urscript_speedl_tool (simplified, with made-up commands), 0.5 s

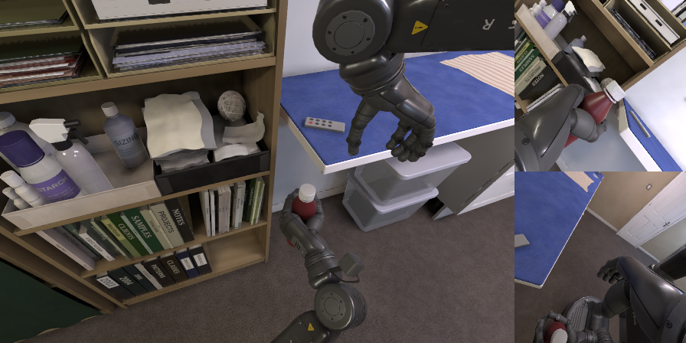R 194 254 295, 0 100 0, 99 0 12, 53, tips 15 13 124, 21 81 126, 4 81 125, -12 82 122, -27 84 109. L 112 422 324, 35 0 94, 93 6 -35, 4, tips 15 -34 122, 20 -59 123, 4 -48 121, -12 -54 122, -28 -65 109. Camera 556, 0 73 68, 100 0 0

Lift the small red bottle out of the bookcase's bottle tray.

right: speedl(in_tool([-0.029, 0.013, 0.158, 0.01, 0.01, 1.34]), a=5)
right: rq_move(113)
right: set_thumb([0.000, 0.000, 0.000])
right: set_index([0.000, 0.000, 0.000])
right: set_middle([0.000, 0.000, 0.000])
right: set_ring([0.000, 0.000, 0.000])
right: set_little([0.000, 0.000, 0.000])
left: speedl(in_tool([-0.032, 0.184, 0.051, -0.18, 0.00, 0.00]), a=5)
left: rq_move(255)
left: set_thumb([0.000, 0.000, 0.000])
left: set_index([0.000, 0.000, 0.000])
left: set_middle([0.000, 0.000, 0.000])
left: set_ring([0.000, 0.000, 0.000])
left: set_little([0.000, 0.000, 0.000])
